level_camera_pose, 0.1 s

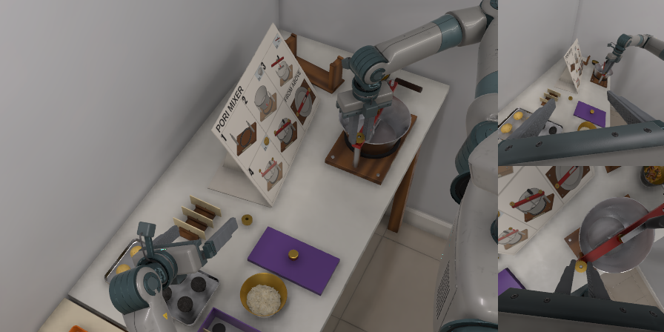R 219 1306 1092, -1 100 1, 95 0 30, 27. L -156 1115 700, 35 52 78, 91 -39 -14, 128. Base. Camera 1448, -4 79 61, 100 5 0
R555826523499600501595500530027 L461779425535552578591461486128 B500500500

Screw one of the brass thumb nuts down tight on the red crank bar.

R555826523498600501595502469000
